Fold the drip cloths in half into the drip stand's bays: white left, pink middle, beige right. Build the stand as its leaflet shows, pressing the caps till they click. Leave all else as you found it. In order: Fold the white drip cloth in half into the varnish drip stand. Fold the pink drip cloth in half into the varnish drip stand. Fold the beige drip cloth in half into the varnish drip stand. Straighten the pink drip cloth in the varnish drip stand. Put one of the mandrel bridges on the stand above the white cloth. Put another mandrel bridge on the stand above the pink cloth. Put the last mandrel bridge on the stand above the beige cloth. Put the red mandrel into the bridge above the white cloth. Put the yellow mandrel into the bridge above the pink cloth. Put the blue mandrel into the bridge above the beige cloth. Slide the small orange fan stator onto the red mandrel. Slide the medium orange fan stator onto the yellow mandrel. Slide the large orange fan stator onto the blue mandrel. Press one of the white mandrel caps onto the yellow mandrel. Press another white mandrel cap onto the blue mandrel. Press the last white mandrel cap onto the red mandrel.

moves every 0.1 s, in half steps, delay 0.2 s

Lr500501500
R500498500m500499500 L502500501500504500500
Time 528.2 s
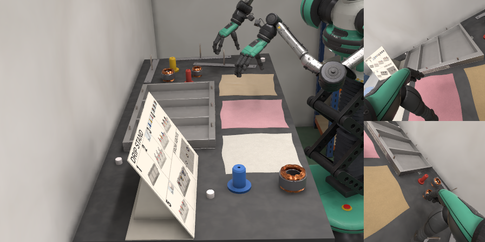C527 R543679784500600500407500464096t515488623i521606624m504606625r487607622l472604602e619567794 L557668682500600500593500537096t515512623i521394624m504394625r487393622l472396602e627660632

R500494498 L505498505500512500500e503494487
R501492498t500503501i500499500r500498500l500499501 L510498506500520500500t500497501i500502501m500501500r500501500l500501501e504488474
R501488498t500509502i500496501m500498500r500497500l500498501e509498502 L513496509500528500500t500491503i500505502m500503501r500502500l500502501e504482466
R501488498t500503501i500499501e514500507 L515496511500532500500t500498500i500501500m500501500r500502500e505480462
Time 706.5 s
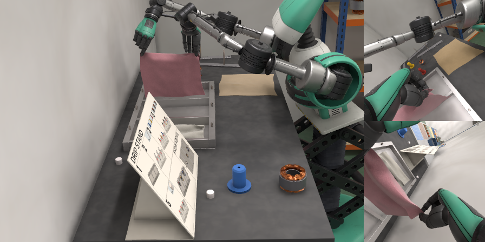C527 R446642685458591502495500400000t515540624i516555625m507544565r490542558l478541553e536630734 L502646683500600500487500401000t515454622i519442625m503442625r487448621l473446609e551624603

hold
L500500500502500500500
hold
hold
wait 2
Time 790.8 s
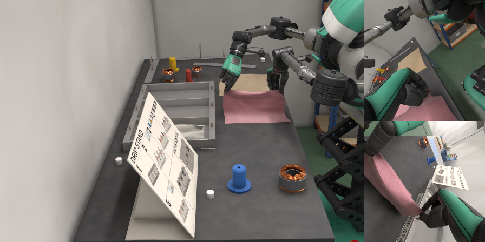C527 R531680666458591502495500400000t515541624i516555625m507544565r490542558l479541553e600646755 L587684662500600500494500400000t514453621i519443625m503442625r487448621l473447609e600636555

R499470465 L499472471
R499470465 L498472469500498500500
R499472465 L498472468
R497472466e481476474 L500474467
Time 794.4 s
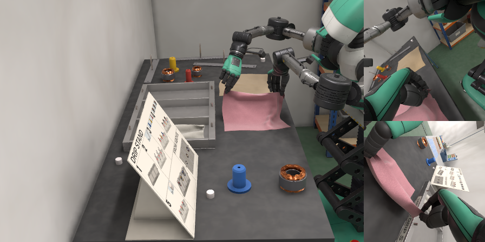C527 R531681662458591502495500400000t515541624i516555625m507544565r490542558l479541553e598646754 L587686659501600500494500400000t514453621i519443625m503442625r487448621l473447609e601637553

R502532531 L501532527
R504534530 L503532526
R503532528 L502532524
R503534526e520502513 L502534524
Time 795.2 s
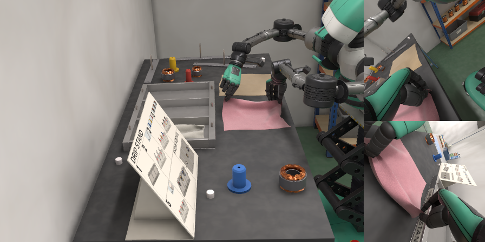C527 R532697676458591502495500400000t515541624i516555625m507544565r490542558l479541553e608651761 L587701670500600500494500400000t514453621i519443625m503442625r487448621l473447609e594642565

R501530518 L499512504
R501522512 L500506502
R501510506
hold
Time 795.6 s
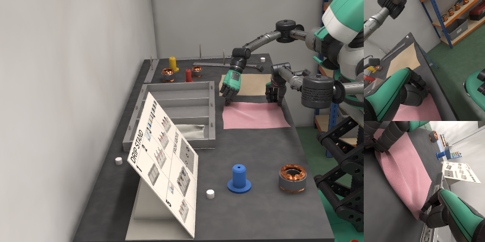C527 R532704680458591502495500400000t515541624i516555625m507544565r490542558l479541553e611653763 L587705673500600500494500400000t514453621i519443625m503442625r487448621l473447609e594643566

hold
hold
R500494500502500501500 L500496500
R500490500i501494498 L500490500
R500492500t501502500i501498499m499500502r500500502l500500501 Lt504485492i501513495m501506497r500497501l499496500e500488502
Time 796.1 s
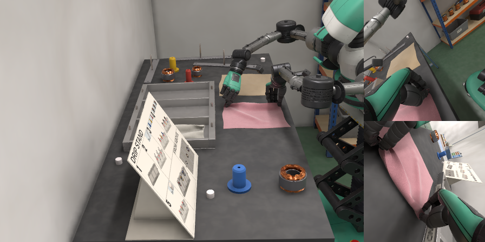C527 R532705681458591502495500400000t515541624i516555625m507544565r490542558l479541553e611653763 L587705673500600500494500400000t514453621i519443625m503442625r487448621l473447609e594643566

R500496500t500494501i499504500m500498504r500497503l500500503 L500494500t502503500i501502499m501499499r500491501l500494500
Rt500490501i499508500m500500505r500498506l500499503 Lt501516503i501494500m501494500r500488500l500491500
R500496500t500489500i499509500m500500504r500500504 Lt500518503i500492500m500494500l500493500
Rt500493500i499506500r500501503l500500502 Lt500516502i500492500m500495500l500492500
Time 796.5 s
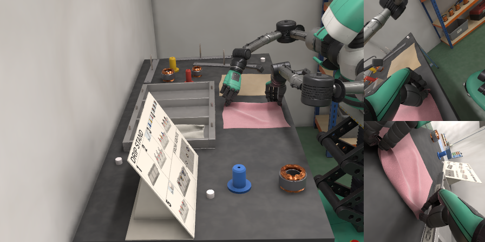C527 R532704681458590503495501400000t515539624i516556625m506543567r490541560l478541554e611653763 L587703673500600500494500400000t515454621i521443625m504442625r487444622l472444609e594642566

Rt500497500m500500502r500500502l500500502 Lt500506500i500497500m500498500l500495500
Rm500500502r500500502 Lt500501500
Rt500498500i500502500m500500502r500500502l500500502 Lt500501500i500499500m500498500r500498500l500497500
R500498500m499500502l501500501 L502498500
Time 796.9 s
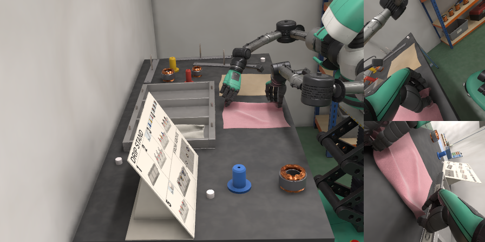C527 R532703681457590503495501400010t515529624i515564625m507543571r490540564l478540557e611653763 L587703673500600500494500400022t515472624i521435625m504435625r487436621l472434609e594642566

R500496500t500498500i500502500l501500501 L502496500t500503500i500497500m500497500r500496500l500496500
R502494500t500498500i500503500m500500501 L500494500
R502494500t500497500l500499501 L500494500t500503500i500497500m500497500r500496500l500497500
R500494500t500496500i499503500 L500494500i500497500m500497500l500498500
R500492500 L500492500t500503500i500497500m500497500r500497500l500497500
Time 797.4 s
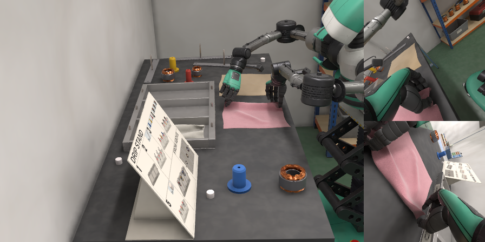C527 R532703681457590503495501400014t515526624i515567625m506544574r490540566l479540559e611653763 L587703673500600500494500400027t515475624i521432625m504432625r487431621l472429609e594641566

R500486500t501497500i500504500 L500486500t500503500i500497500m500497500r500497500l500497500
R502484500t500498500 L500484500
R502490500 L502488500
Rt500499500
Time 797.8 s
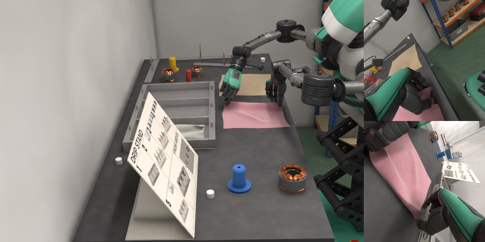C527 R532701681457590503495501400019t515523624i515570625m506543574r490540566l478539560e611653763 L587701673500600500494500400033t515477624i521429625m504429625r487428621l472426609e594641566

hold
hold
R499494494499500496500t500498500i500501500 L500496498t500502500i500498500m500499500r500499500l500499500
R499488490499500490500t500497500i500503500 L499492494t500504500i500497500m500497500r500497500l500497500
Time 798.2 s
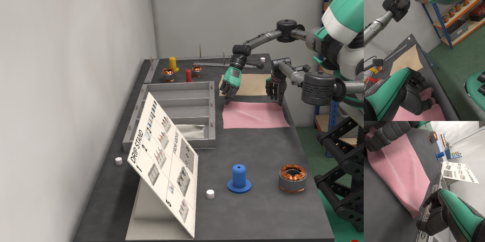C527 R532700681457590503495501400021t515521624i515573625m506543574r490540566l478539560e611652763 L587699672500600500494500400036t515478624i521428625m504428625r487427622l472425609e594640566

R498482486498500486500t500496500i500504500 L495486489t500504500i500496500m500496500r500496500l500496500
R499480480497500482500i500502500 L494484485498502500500
R498482476499502480500t500495500i500504500 L494486485t500504500i500496500m500496500r500496500l500496500
R497488474499502480500t500498500i500502500e464488474 L494490483r500498500
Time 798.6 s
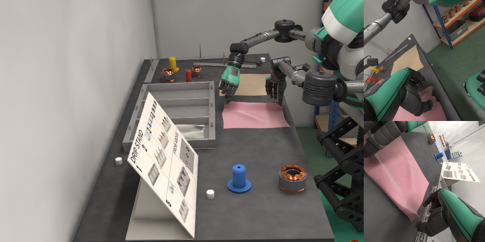C527 R532697678467594502495500400027t515518624i515576625m506543574r490540566l478539560e607652760 L586697670500600499494499400043t515482624i521424625m504424625r487423622l472421609e595640564

R497492474499500480500t500496500i500504500 L493494481t501505500i500496500m500496500r500496500l500496500
R499494473499500480500t500498500i500502500 L493498481t501502500i500498500m500498500r500498500l500498500
R499496471499500480500t500496500i500504500 L493500481t500504500i500496500m500496500r500496500l500496500
R496498470499500482500t500498500i500502500 L491500480t500502500i500498500m500498500r500498500l500498500
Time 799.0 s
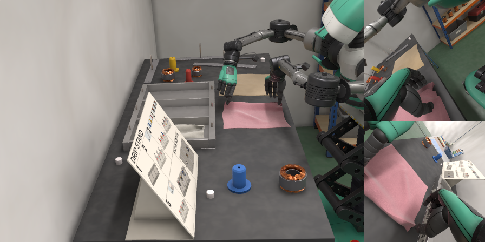C527 R533695672482598501495500400033t515514624i515580625m506543574r490540566l478539560e599650755 L585696667500600499494499400052t515487624i521420625m504420625r487419622l472417609e596640561

R496498470497500482500t501496500i500504500 L491498480t500504500i500496500m500496500r500496500l500497500
R499498471497500482500t501498500i500502500 L493498481t500502500i500498500m500498500r500498500
R498498478498500486500t500497500i500503500 L494498485t500503500i500498500m500498500r500497500l500498500
R500500484500500492500 L497500488i500499500m500499500
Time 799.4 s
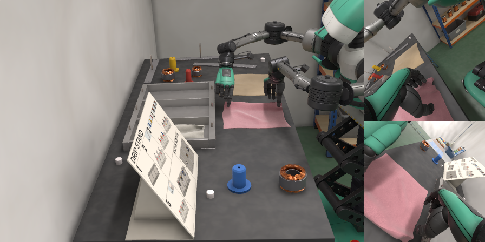C527 R532695666496600500495500400038t515510624i515583625m506543574r490540566l478539560e593650748 L583696662500600499494499400059t515490624i521416625m504416625r487416622l472413609e598641557

R500500492 L499500494
hold
R500498500500500500500
hold
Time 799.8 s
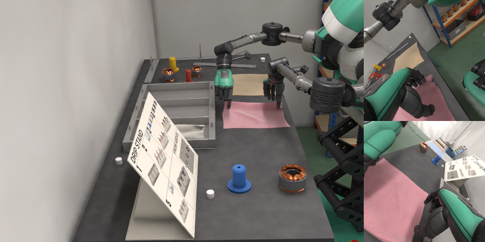C527 R532695663500600500495500400040t515509624i515585625m506543574r490540566l478539560e591650746 L582696661500600499494499400062t515492624i521415625m504415625r487414622l472412609e598642556

hold
Rt500497500i500503500m500500504
Rt500491501i502510501m499501521r500496511l501499504
Rt500485500i504513501m498522542r498511540l501500525
Rt500484498i505516498m498555543r497541553l497524545
Rt500488498i504510498m499553527r497568538l492559538
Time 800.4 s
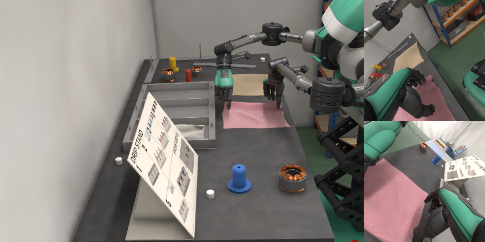C527 R532695663500600500495500400057t515499625i517596626m505546599r490537584l480536569e591650746 L582696661500600499494499400062t515492624i521415625m504415625r487414622l472412609e598642556

Rm500537507l492562515
Rm500517500r501523500l496539496
Rr501508499l500514494
hold
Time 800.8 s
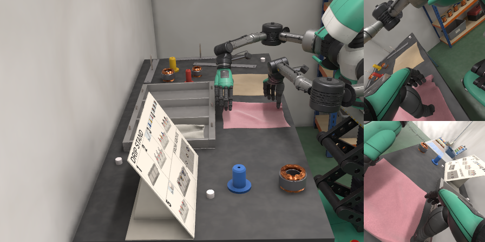C527 R532695663500600500495500400096t515488623i521606624m504603626r487603622l471600605e591650746 L582696661500600499494499400062t515492624i521415625m504415625r487414622l472412609e598642556

R502500500t500501501i500499501m500499500r500502499
R502502500 L500502500
R500504502t500504502i500498501m500498500r500498500l500498501 L502504500r500501500
R500508502t500505502i500496501r500497500 L502506500
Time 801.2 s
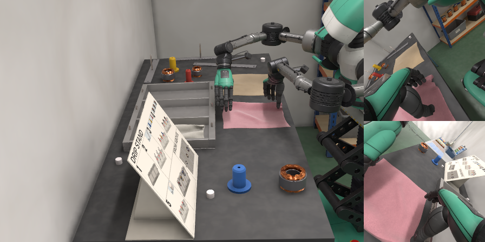C527 R533695663500600500495500400096t515488623i521604625m504605626r488605621l472603603e591650746 L582696661500600499494499400062t515492624i521415625m504415625r487414622l472412609e598642556

R500510502t500509503i500493502m500498500r500494500l500497502 L502508500t500499500
R500510500t500503500i500496500m500496500r500496500 L502508500502500500500
R500510500t500503500i500496500m500495500r500495500l500498501 L500508500i500501500m500501500l501501500
R500510500t500501499m500495500 L500508500
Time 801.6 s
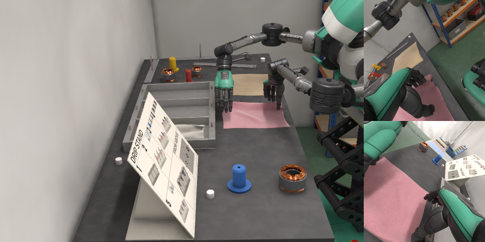C527 R532697664500600500495500400089t515496625i521598626m504602625r488600622l472599605e591651746 L583698661500600499494499400061t515491624i521415625m504415625r487415622l472412609e598643556

R500510502t500503500i500496500m500495500r500495500l500497501 L502508500r500501500l500501500
R500510502t500504500m500495500l500497501 L502510500e500496500
R502510501t500504500i500497500m500495500r500495500e500496500 L502510500t500499500
R502510501t500504500i500497500m500495500r500496500l500497502 L502508500
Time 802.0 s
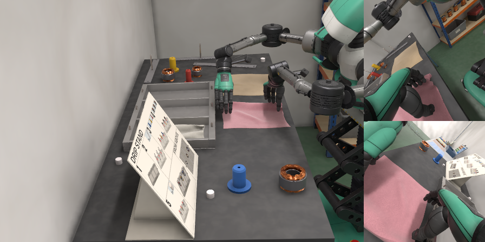C527 R532699664500600500495500400082t515498625i521594626m504597625r488595622l473596606e591652746 L583699661500600500494500400060t515491624i521416625m504416625r487415622l473414609e598644556

R500508502t500503500i500497500m500495500r499495500l500495502 L502508500t500498500i500501500r500502500l500502500
R500512502t500504500i500497500m500495500r499496500l500495502 L502510500t500499500m500501500r500501500l500501500
R500510500i500497500m500495500r500495500l500494501 L500508500500498500500t500499500m500501500r500502500l500501500
R500508500t500503500i500497500m500495500r500496500 L500508498r501500500l500499500
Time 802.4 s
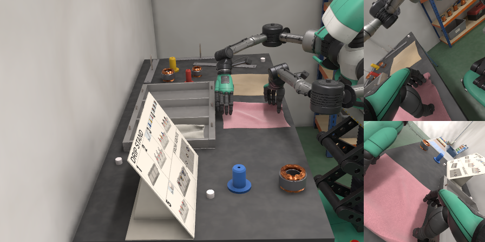C527 R533702664500600500495500400071t515503625i521590626m504589625r487589622l472591608e591652747 L583702661500600500494500400058t515490624i521417625m504416625r487417622l472415609e598644556

R502508501t500503500i500497500m500495500r500496500l500497500 L501508498
R502508501t500504500i500496500r500497500 L502508500r500499500
R500506500l500499500
R500502500t500499500i500501500 L500502500
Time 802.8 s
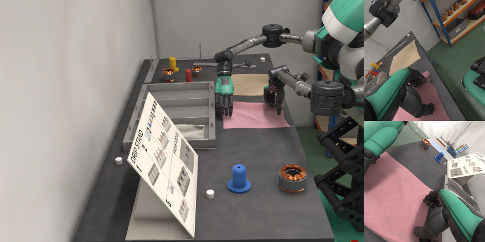C527 R533704664500600500495500400062t515507625i521586626m504584625r487584622l472586609e591652747 L583704660500600500494500400058t515489624i521417625m504417625r488417622l472414609e598644555

Rt500504500i500499500m500498500 L500500500
Rt500501500m499500500
Rt500503500i500499500m500499500
Rt500508499i500496499m500498499
R500500500t500501500i501500500m500500499
Ri500499500m500501500 L500500500
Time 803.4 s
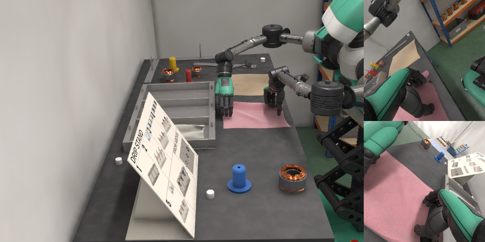C527 R533704664500600500495500400058t515510625i521584626m504582625r487584622l472585609e591653747 L583704660500600500494500400058t515489624i521417625m504417625r487416622l472414609e598645555

R500508500 L500506500
R500514500t500498500 L500512500
R500514500 L500512500
R500510500 L502510500
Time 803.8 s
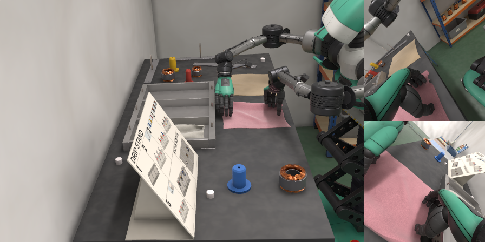C527 R533705664500600500495500400056t515512625i521583625m504583625r487584622l472585609e591653747 L583705660500600500494500400058t515489624i521417625m504417625r487416622l472414609e598645556

R500512500 L502510500500500500500
Rm500501500
R500512502i500501500
Rm500502501 Li501500501
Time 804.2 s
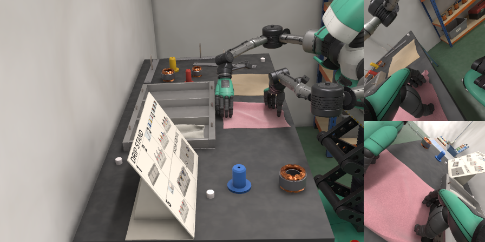C527 R533706664499600500495500400056t515511624i521582625m504582625r487584622l472585609e591653747 L583706661500600501495501400057t515490624i521417625m504417625r487416622l472414609e598646555

hold
R500510502
Ri501502500m500502501 Lt500499501
Lm501499501
Rm500503501
Ri499500500 L500508498i501499500
Ri500499500
Ri500499500 Lm499500500
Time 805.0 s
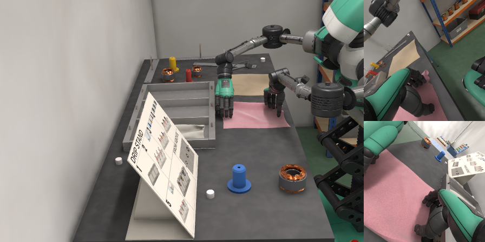C527 R533706664499600500495500400057t515511624i521583625m504582625r487584622l472585609e591653747 L583705661500600501495501400057t515489625i521417626m504417626r487416622l472414609e598646555

hold
Li500499500
Rm500504501 Lt500500499
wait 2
Rm500504500
hold
L500508498500500500500t501500500
L500510498
Rm500503501
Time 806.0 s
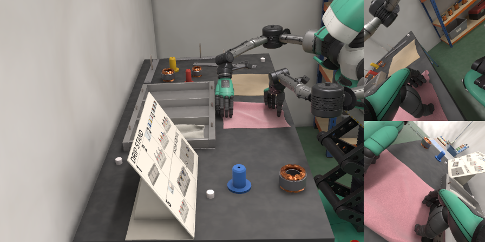C527 R533706664499600500495500400057t515511624i521583625m504584625r487584622l472585609e591653747 L583706661500600502495502400057t515489624i521417625m504417625r487416622l472414609e598646555

Li501499500
Lt501500501
hold
Rm500502501 L500508500m500499500
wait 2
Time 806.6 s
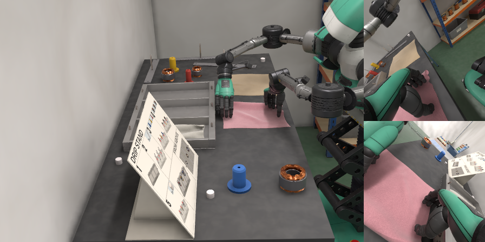C527 R533706664499600500495500400057t515511624i521583625m504583625r487584622l472585609e591653747 L583706661500600501495501400057t515489625i521417625m504417625r487416622l472414609e598646555

Rt500502500i500498500m500499501r500498500l500498500 Lt500498500i500501500m500502500r500502500l500502500
R500512500t501508500i500496500m500498500r500494500l500494500 Lt501492500i500504500r500506500l500506500
Rt501516498i500492499m500496499 L500510498t501482498i500509499m500505499l500506500
Rt501523497i499490499m500494499r500496500 Lt502475496i500513499m500506499r500504500
Rt502526496i499490499m500492499r500497500l500498500 Lt502471494i499515498m500507499r500503500l500503500
Rt502522496i500491499m500492499r500495500l500496500 Li499512498m500507499r500506500l500505500
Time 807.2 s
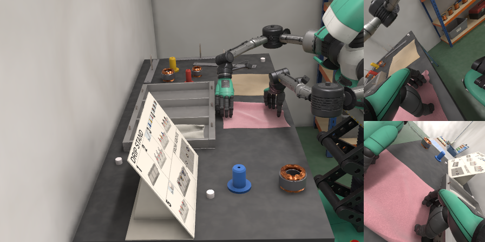C527 R533706664499600500495500400051t515514624i521577625m504582625r487578622l472580609e591653747 L583706660499600501495501400050t515486624i521421625m504421625r487422622l472420609e598646555

Rt501512497i500495499r500495500l500495500 Lt500494499i500510499m500506500r500507500l500507500
Rt500498500i500499500m500496500r500498500l500497500 Lt499505502i500506500m500502500r500503500l500503500
R499510504t499487503i500504501m500500501r500502500l500502500 L499508496t499515504i500500501m500497501r500498500l500498500
Rt499482503i500507501m500501501r500504500l500504500 Lt499520504i500497501m500494501r500494500l500494500
